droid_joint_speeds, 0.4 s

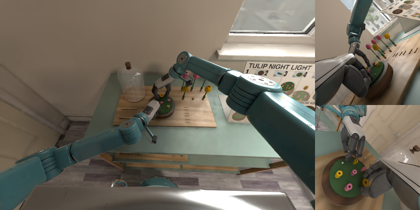R joints 80 6 -83 40 111 -66 -74, 569 -13 64, 0 0 -100, -12 99 0, 27, tips 15 26 124, 24 68 125, 6 68 126. L joints 32 28 -67 113 -24 -50 64, 477 7 54, 49 -24 -84, -76 35 -55, 0, tips 21 -44 80, 18 -43 123, 6 -43 74. Torso joints 303. Base. Camera 142 1 549, 59 1 -80, 2 -100 0

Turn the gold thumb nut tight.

[-0.01, 0.02, 0.00, 0.05, -0.01, 0.04, 0.06, 0.77, 0.000, 0.012, 0.000, 0.001, -0.009, 0.000, 0.000, -0.011, 0.001, 0.00, 0.00, 0.00, 0.00, 0.00, 0.00, 0.00, 1.00, 0.000, 0.000, 0.000, 0.000, 0.000, 0.000, 0.000, 0.000, 0.000, 0.000, 0.000, 0.000, 0.000]
